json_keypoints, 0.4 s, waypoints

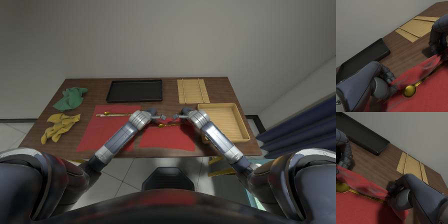R 455 -92 37, 0 16 -99, 100 0 0, 6, tips 15 37 124, 21 58 125, 4 58 125, -12 58 122, -28 57 110. L 451 79 37, 0 -16 -99, -100 1 0, 8, tips 15 -36 124, 21 -59 125, 4 -59 125, -13 -58 123, -28 -57 109. Base. Head 0 57. Camera 103 0 674, 54 0 -84, 0 -100 0
{"right": {"points": [455.8, -110.6, 155.9, 442.4, -91.8, 37.5, 468.2, -91.7, 37.4], "thumb": [15.3, 37.3, 123.9], "index": [21.4, 57.7, 124.9], "middle": [4.5, 58.4, 125.0], "ring": [-12.4, 58.1, 122.1], "little": [-27.8, 57.4, 109.8]}, "left": {"points": [451.1, 98.0, 156.0, 436.5, 79.4, 37.5, 464.8, 79.2, 37.5], "thumb": [15.3, -35.9, 123.8], "index": [21.2, -59.1, 124.7], "middle": [4.1, -59.4, 125.0], "ring": [-12.5, -57.8, 122.9], "little": [-28.1, -56.9, 109.2]}, "base": [0.0, 0.0, 0.000], "head": [0.002, 0.999]}

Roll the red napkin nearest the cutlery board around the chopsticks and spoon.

{"right": {"points": [463.5, -110.6, 158.5, 461.6, -91.8, 39.5, 481.6, -91.8, 40.9], "thumb": [16.3, 47.3, 120.7], "index": [20.7, 53.3, 123.9], "middle": [4.5, 55.9, 124.0], "ring": [-12.2, 56.3, 121.4], "little": [-27.8, 55.3, 108.8]}, "left": {"points": [462.5, 98.2, 158.3, 460.4, 79.1, 39.4, 480.4, 79.1, 40.8], "thumb": [16.2, -44.9, 121.0], "index": [20.7, -55.2, 123.8], "middle": [4.1, -57.2, 124.0], "ring": [-12.1, -55.3, 122.0], "little": [-28.0, -57.4, 109.2]}, "base": [-0.1, -0.2, 0.000]}
